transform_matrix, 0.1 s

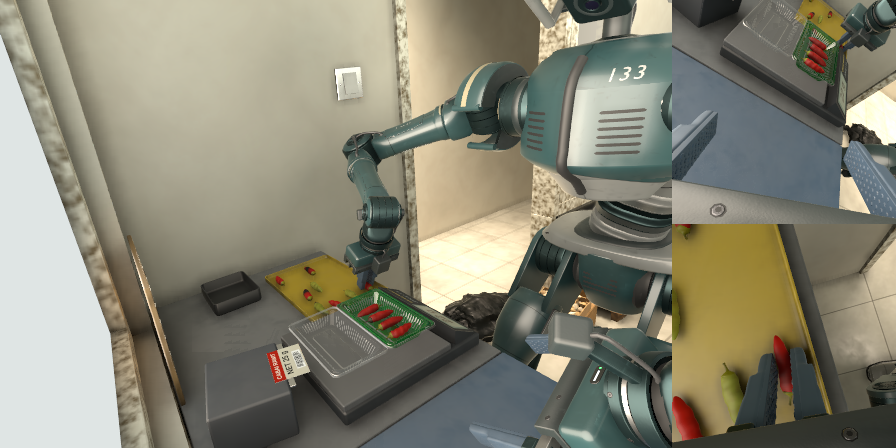R 349 -319 21, -3 -44 -90, -100 6 0, 13. L 485 147 131, -5 -85 -52, -94 -14 32, 110. Base. Camera 780 341 438, -47 -82 -32, -84 52 -12
right matrix: -0.051 -0.998 -0.027 0.349 -0.897 0.057 -0.438 -0.319 0.439 0.002 -0.899 0.021; gripper: 0.013
left matrix: 0.344 -0.937 -0.051 0.485 -0.505 -0.140 -0.852 0.147 0.791 0.319 -0.521 0.131; gripper: 0.110
base: 0.000 0.000 0.000

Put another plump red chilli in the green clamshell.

right matrix: -0.023 -1.000 -0.015 0.350 -0.902 0.027 -0.431 -0.319 0.431 0.003 -0.902 0.031; gripper: 0.011
left matrix: 0.345 -0.937 -0.050 0.485 -0.505 -0.140 -0.852 0.147 0.791 0.319 -0.521 0.130
